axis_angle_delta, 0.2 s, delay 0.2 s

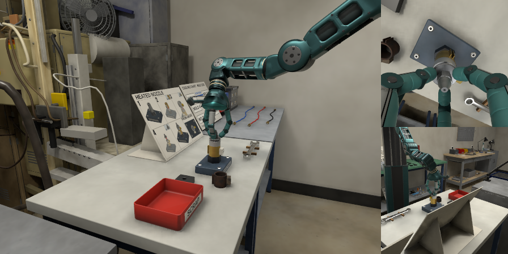R 579 102 135, 0 0 -100, 38 -93 0, 26, tips 0 -21 152, 19 11 152, -18 11 152. Base. Camera 46 781 369, 68 -70 -24, -72 -70 0

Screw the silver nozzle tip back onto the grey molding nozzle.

position: 0.0 0.0 0.0; gripper: 0.2; thumb: 0.0 0.6 0.0; index: -0.5 -0.3 0.0; middle: 0.7 -0.4 0.0
base: 0.0 0.0 0.0
